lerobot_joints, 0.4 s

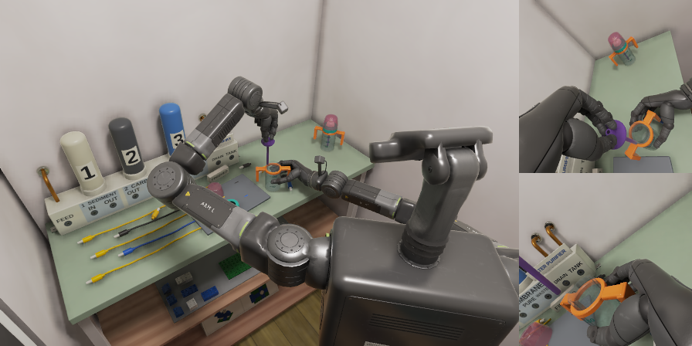R joints 66 -10 -80 57 -132 11 -89, 521 329 918, -19 94 -30, 98 20 0, 50, tips 15 12 124, 21 77 125, 4 77 125, -13 76 122, -28 73 109. L joints 98 68 -67 100 87 -81 14, 500 349 1091, -1 1 -100, -95 30 1, 4, tips 15 -37 125, 24 -56 126, 7 -57 125, -10 -41 60, -21 -41 54. Torso joints 258. Base. Camera -383 198 1703, 75 15 -65, 19 -98 -1
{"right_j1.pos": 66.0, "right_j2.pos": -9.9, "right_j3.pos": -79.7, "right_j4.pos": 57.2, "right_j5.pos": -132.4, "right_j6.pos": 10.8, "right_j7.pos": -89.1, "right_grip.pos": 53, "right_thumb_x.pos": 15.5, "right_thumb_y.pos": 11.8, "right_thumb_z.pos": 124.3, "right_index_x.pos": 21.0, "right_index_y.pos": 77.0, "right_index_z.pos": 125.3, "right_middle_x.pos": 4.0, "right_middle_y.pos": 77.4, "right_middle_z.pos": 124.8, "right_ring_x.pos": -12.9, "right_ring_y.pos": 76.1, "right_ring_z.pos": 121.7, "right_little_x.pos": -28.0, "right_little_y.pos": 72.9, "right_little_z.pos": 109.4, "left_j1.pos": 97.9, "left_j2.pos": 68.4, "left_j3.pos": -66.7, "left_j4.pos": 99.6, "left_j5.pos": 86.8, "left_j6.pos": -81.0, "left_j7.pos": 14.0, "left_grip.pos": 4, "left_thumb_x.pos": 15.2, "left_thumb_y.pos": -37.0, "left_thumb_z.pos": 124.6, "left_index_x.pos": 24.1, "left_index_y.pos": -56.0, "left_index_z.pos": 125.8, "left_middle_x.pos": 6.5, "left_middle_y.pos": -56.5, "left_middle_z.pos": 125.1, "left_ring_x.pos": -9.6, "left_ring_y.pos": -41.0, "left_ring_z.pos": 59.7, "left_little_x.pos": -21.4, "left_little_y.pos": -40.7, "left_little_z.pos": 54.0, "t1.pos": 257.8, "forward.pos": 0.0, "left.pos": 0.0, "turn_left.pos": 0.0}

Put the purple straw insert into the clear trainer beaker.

{"right_j1.pos": 66.0, "right_j2.pos": -10.0, "right_j3.pos": -79.8, "right_j4.pos": 57.1, "right_j5.pos": -132.3, "right_j6.pos": 10.8, "right_j7.pos": -89.1, "right_grip.pos": 37, "right_thumb_x.pos": 15.4, "right_thumb_y.pos": 38.8, "right_thumb_z.pos": 119.3, "right_index_x.pos": 21.0, "right_index_y.pos": 64.0, "right_index_z.pos": 123.3, "right_middle_x.pos": 4.9, "right_middle_y.pos": 68.4, "right_middle_z.pos": 122.7, "right_ring_x.pos": -12.0, "right_ring_y.pos": 72.1, "right_ring_z.pos": 120.7, "right_little_x.pos": -27.9, "right_little_y.pos": 72.7, "right_little_z.pos": 109.4, "left_j1.pos": 97.0, "left_j2.pos": 65.2, "left_j3.pos": -66.9, "left_j4.pos": 97.1, "left_j5.pos": 86.2, "left_j6.pos": -79.4, "left_j7.pos": 12.1, "left_grip.pos": 0, "left_thumb_x.pos": 15.9, "left_thumb_y.pos": -43.6, "left_thumb_z.pos": 122.1, "left_index_x.pos": 23.1, "left_index_y.pos": -52.2, "left_index_z.pos": 124.6, "left_middle_x.pos": 6.3, "left_middle_y.pos": -54.4, "left_middle_z.pos": 123.8, "left_ring_x.pos": -9.7, "left_ring_y.pos": -41.2, "left_ring_z.pos": 59.5, "left_little_x.pos": -21.2, "left_little_y.pos": -40.7, "left_little_z.pos": 53.9, "t1.pos": 257.7, "forward.pos": -0.1, "left.pos": -0.1, "turn_left.pos": 0.0}
